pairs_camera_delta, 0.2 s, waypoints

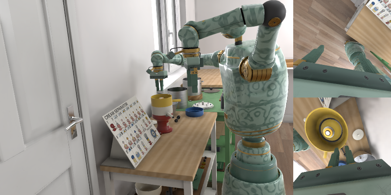R 88 -56 1846, 10 97 22, -83 -4 56, 20. L 183 -44 1114, 8 97 24, 0 -24 97, 110. Base. Camera 662, -8 -97 -24

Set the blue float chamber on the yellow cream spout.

R: position x=+46 y=+6 z=+28 rotation rx=+0.0 ry=+0.5 rz=+0.0 | L: position x=+0 y=+0 z=+0 | base forward=+0 left=+0 turn_left=+0.0
